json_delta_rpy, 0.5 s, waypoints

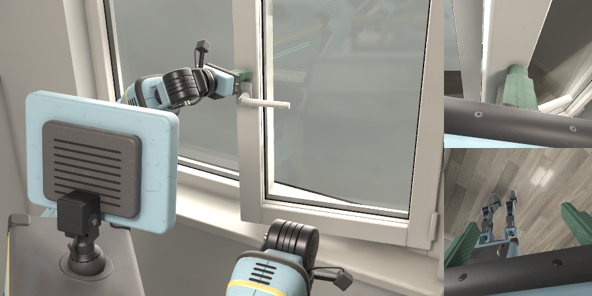R 369 -253 1306, 0 0 -100, 0 -100 0, 110. L 497 479 1480, 87 47 -18, 47 -88 0, 0. Camera 63 -1146 2226, 19 85 -49, 97 -24 -4

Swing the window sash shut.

{"right": {"position": {"x": 0.7, "y": 0.6, "z": -0.1}}, "left": {"position": {"x": 36.4, "y": 51.5, "z": -1.1}, "rotation": {"roll": -0.1, "pitch": 0.0, "yaw": 0.0}}}
